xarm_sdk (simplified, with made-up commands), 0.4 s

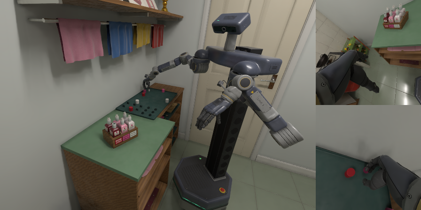R 379 -707 80, -1 0 -100, 50 -86 0, 25, tips 15 27 124, 24 66 125, 7 67 125, -10 40 66, -22 39 59. L 293 293 264, 0 0 -100, -100 0 0, 96, tips 15 12 123, 21 -106 124, 4 -106 125, -13 -107 122, -28 -104 102. Base. Camera 724 836 678, -27 -85 -45, -96 28 4
right.set_servo_cartesian([379.2, -707.4, 80.1, -179.8, 0.2, 30.1])
right.set_gripper_position(222)
right.move_thumb(14.8, 26.5, 124.2)
right.move_index(23.6, 66.4, 125.2)
right.move_middle(6.7, 66.8, 125.3)
right.move_ring(-9.8, 40.4, 65.7)
right.move_little(-21.5, 39.4, 59.4)
left.set_servo_cartesian([293.1, 292.7, 264.5, 179.9, 0.1, -90.0])
left.set_gripper_position(850)
left.move_thumb(15.1, 12.0, 123.1)
left.move_index(21.1, -105.7, 124.2)
left.move_middle(4.0, -106.2, 125.3)
left.move_ring(-12.5, -106.9, 121.5)
left.move_little(-28.1, -104.4, 102.2)
base.move(0.0, 0.0, 0.0)

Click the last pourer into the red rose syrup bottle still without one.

right.set_servo_cartesian([337.4, -782.1, 66.0, -179.9, 0.2, 25.4])
right.move_thumb(14.8, 26.6, 124.2)
right.move_index(23.6, 66.5, 125.2)
right.move_ring(-9.9, 40.2, 65.2)
right.move_little(-21.2, 39.2, 59.1)
left.set_servo_cartesian([293.0, 292.7, 264.5, 180.0, 0.0, -90.0])
base.move(0.0, 0.1, 0.0)
